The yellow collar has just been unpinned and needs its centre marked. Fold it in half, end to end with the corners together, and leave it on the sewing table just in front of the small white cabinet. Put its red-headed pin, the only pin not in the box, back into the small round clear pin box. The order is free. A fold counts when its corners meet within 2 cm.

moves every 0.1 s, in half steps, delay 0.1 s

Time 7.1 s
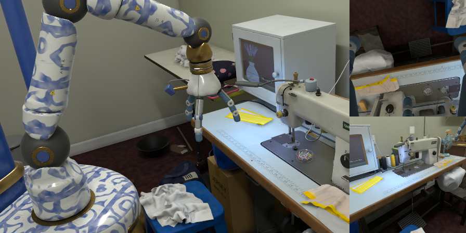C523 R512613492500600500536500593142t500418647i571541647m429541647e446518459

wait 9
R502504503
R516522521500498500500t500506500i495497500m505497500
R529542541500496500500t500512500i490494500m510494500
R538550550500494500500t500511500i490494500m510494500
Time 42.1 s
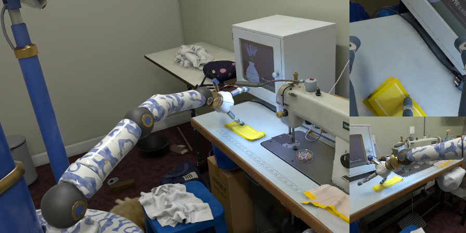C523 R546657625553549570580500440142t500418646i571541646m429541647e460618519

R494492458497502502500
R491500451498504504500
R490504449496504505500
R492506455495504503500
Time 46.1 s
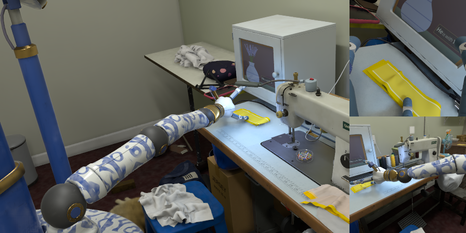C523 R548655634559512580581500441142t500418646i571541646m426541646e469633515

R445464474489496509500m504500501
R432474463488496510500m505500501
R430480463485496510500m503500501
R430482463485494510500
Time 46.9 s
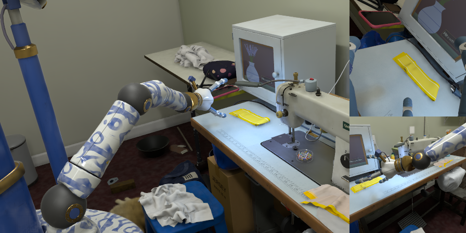C523 R524644622551530580584500446142t500418646i571541646m429541646e463593503

hold
hold
hold
hold
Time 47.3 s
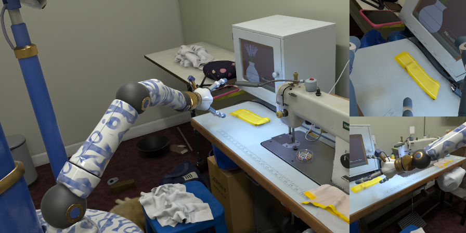C523 R524644622551531580584500446142t500418646i571541646m429541646e463593503

hold
hold
hold
hold
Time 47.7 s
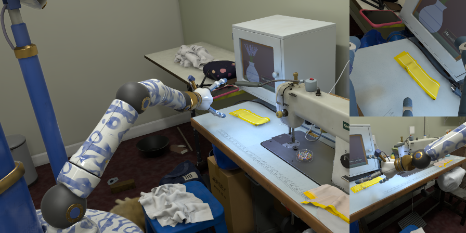C523 R524644622551531580584500446142t500418646i571541646m429541646e463593503

hold
hold
hold
hold
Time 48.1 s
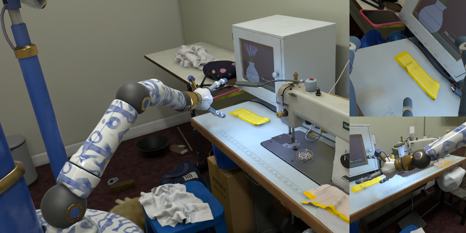C523 R524644622551531580584500446142t500418646i571541646m429541646e463593503

done
